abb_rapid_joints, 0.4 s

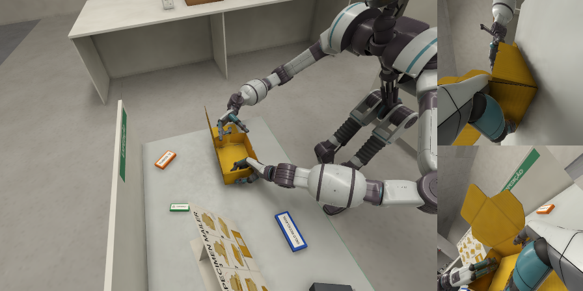R joints 48 40 -29 96 110 -31 15, 751 -109 84, -3 98 -19, 100 4 3, 86, tips 22 -15 151, 22 129 153, 9 54 93. L joints 82 50 -72 96 96 -18 -85, 827 117 32, 74 -19 -65, 7 98 -21, 4, tips 19 -45 152, 30 -67 152, 6 -72 153. Torso joints 430. Base. Camera 1061 720 904, -19 -68 -71, -94 34 -8
T_ROB_R: MoveAbsJ [48.1,39.9,-28.7,96.1,110.1,-31.1,15.4], vmax, fine, tool0;
T_ROB_R: g_MoveTo 86.3;
T_ROB_R: Set_thumb [22.0,-14.9,151.1];
T_ROB_R: Set_index [22.1,129.4,152.9];
T_ROB_R: Set_middle [8.7,54.2,93.4];
T_ROB_L: MoveAbsJ [81.7,49.6,-71.8,95.7,96.2,-17.9,-85.4], vmax, fine, tool0;
T_ROB_L: g_MoveTo 4.0;
T_ROB_L: Set_thumb [18.9,-45.4,151.8];
T_ROB_L: Set_index [29.6,-67.4,152.4];
T_ROB_L: Set_middle [5.8,-72.2,152.9];
Set_torso [430.2];
Set_base [0.0,0.0,0.0];

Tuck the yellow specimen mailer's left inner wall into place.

T_ROB_R: MoveAbsJ [48.1,39.8,-28.7,95.9,110.2,-31.3,15.3], vmax, fine, tool0;
T_ROB_R: g_MoveTo 85.0;
T_ROB_R: Set_thumb [21.7,-13.4,151.5];
T_ROB_R: Set_index [21.3,130.0,152.6];
T_ROB_R: Set_middle [8.7,54.2,92.4];
T_ROB_L: MoveAbsJ [85.7,49.2,-75.9,97.8,78.1,-21.0,-71.9], vmax, fine, tool0;
T_ROB_L: g_MoveTo 0.0;
T_ROB_L: Set_thumb [24.4,-72.9,140.0];
T_ROB_L: Set_index [29.1,-53.8,146.3];
T_ROB_L: Set_middle [6.6,-64.0,149.4];
Set_base [0.0,0.1,0.0];
